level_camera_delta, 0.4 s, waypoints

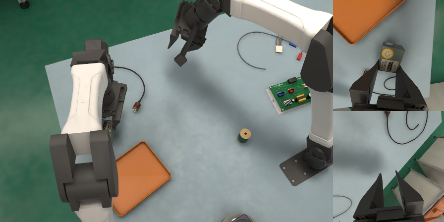R 35 766 515, -37 91 19, -89 -40 20, 36. L -154 844 321, 2 100 1, -99 2 14, 44. Camera 1691, 1 92 40, 100 -1 0

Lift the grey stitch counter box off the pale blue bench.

L499502503498416500490
